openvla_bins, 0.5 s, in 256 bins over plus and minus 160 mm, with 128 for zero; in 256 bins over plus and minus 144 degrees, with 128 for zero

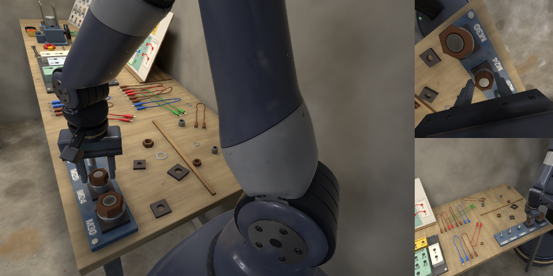R -252 85 521, -16 79 59, -93 9 -37, 47. Base. Camera 483, 15 -79 -59

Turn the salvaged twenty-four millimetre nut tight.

128 128 128 128 129 128 0 128 128 128
